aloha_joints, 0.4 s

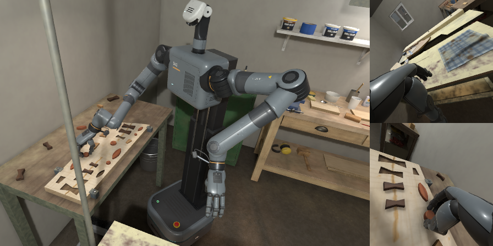R joints 17 34 -42 95 4 -64 62, 582 -184 885, 0 1 -100, 98 -18 0, 22, tips 17 27 123, 25 66 125, 6 66 124, -14 43 56. L joints 62 120 -103 134 -147 53 -67, 322 456 984, 1 0 -100, -60 -80 0, 96, tips 17 13 122, 29 -106 123, 6 -107 125, -18 -107 121. Torso joints 795. Base. Camera 832 808 1725, -57 -62 -54, -77 63 11
[1.080, 2.090, -1.797, 2.335, -2.562, 0.917, -1.171, 1.00, 0.017, 0.013, 0.122, 0.029, -0.106, 0.123, 0.006, -0.107, 0.125, -0.018, -0.107, 0.121, 0.290, 0.585, -0.740, 1.655, 0.071, -1.116, 1.084, 0.23, 0.017, 0.027, 0.123, 0.025, 0.066, 0.125, 0.006, 0.066, 0.124, -0.014, 0.043, 0.056, 0.795, 0.000, 0.000, 0.000]

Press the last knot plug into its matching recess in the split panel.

[1.080, 2.090, -1.797, 2.335, -2.562, 0.917, -1.171, 1.00, 0.017, 0.013, 0.122, 0.029, -0.106, 0.123, 0.006, -0.107, 0.125, -0.018, -0.107, 0.121, 0.288, 0.590, -0.735, 1.673, 0.075, -1.129, 1.080, 0.30, 0.017, 0.024, 0.123, 0.025, 0.070, 0.125, 0.006, 0.070, 0.125, -0.013, 0.043, 0.057, 0.795, 0.000, 0.000, 0.000]
